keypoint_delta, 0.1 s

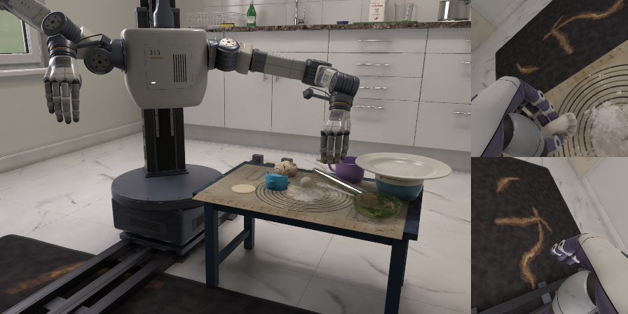R -392 160 957, 0 100 0, 31 0 -95, 96, tips 15 -12 123, 21 106 124, 4 106 125, -13 107 122, -28 104 102. L 263 312 1086, 0 100 0, 39 0 92, 16, tips 15 -30 124, 21 -60 125, 4 -62 125, -13 -56 121, -27 -58 109. Camera 437, 0 27 96, 100 0 0

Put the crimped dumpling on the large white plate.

R500500500500500500500500500 L549472504495500497503500503t500499500i500500500m500500500r500500500l500500500
